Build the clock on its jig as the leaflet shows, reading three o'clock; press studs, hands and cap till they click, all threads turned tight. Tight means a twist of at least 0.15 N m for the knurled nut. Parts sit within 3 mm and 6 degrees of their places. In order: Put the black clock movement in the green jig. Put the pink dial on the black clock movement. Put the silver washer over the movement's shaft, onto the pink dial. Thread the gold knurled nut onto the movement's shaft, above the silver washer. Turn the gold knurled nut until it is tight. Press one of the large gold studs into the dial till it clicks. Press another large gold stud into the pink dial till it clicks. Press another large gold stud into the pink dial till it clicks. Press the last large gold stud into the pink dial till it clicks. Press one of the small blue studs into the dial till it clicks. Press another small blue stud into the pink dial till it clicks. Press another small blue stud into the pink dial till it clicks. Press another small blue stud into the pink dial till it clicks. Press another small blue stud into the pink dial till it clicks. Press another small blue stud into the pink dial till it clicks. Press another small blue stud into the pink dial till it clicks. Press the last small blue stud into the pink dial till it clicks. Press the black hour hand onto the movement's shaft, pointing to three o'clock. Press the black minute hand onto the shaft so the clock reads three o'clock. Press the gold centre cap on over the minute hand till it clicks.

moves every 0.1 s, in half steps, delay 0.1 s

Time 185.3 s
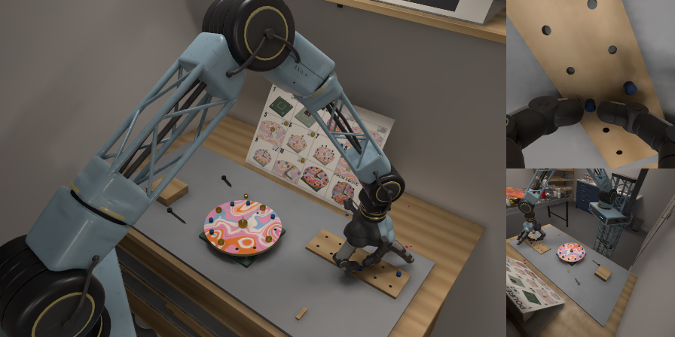C536 R573721448500600500594500535010t500482658i530622659m500515660r470624657e500563430

Rt500504500m500495500
Rt500504500m500495500
Rt500501498i500502498m500496497
Rt500506495i500499501m500489493r500494505
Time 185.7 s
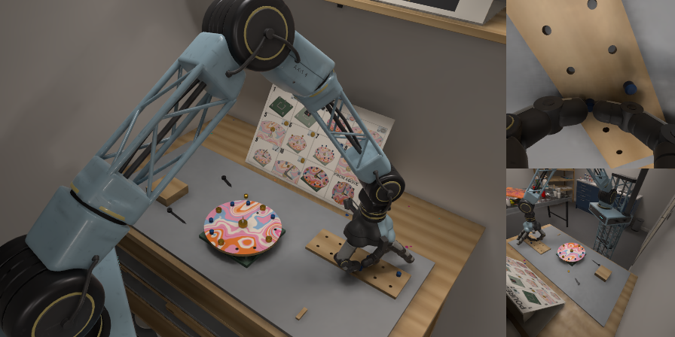C536 R573721448500600500594500535004t500485659i530622660m500512661r470624657e500563430

Rt500510492i500496504m500483488r500493506
R500492500t500511492i500493506m500482488r500492506
R500478500t500513492i500492506m500481488r500492506
R492460504i500492506r500492506
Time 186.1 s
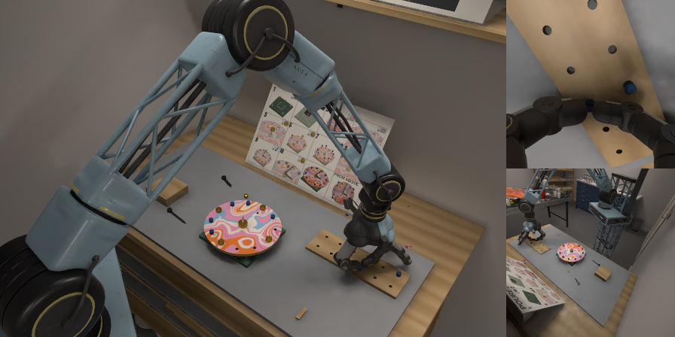C536 R573720448500600500594500535004t500485658i530616664m500512660r470616664e500563430

R479446510i500493505r500492505
R458444523i500494504r500492505
R433454535r500492505
R412472545r500492505
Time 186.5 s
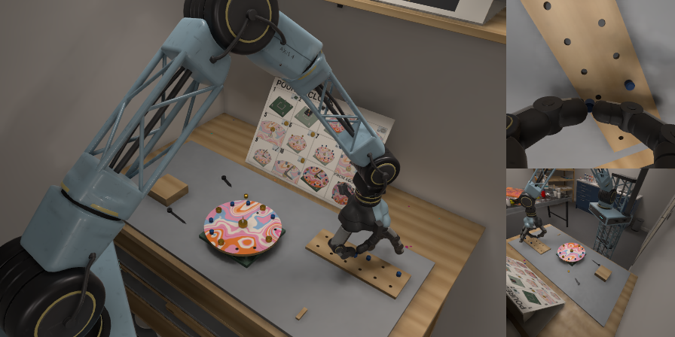C536 R567710451500600500594500535004t500485659i530608670m500512660r470607670e493556428

R404486549i500497501r500492504
R405494552499500502500e435482529
R405500552i500496502r500495502
R402500552i500494503r500496502
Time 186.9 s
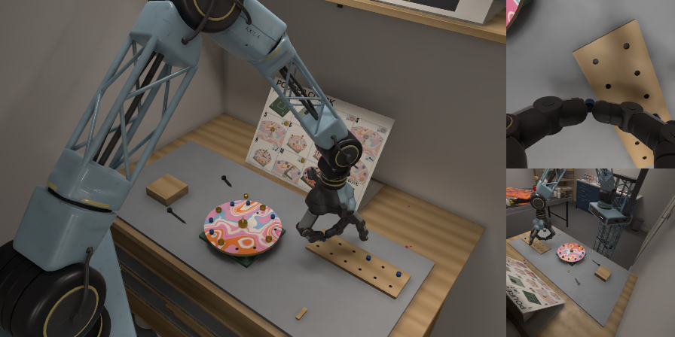C536 R547707461500600500594500535004t500485659i530604672m500512660r470598675e480549432

R402500550
R408500547
R414504546i500496502
R433512535
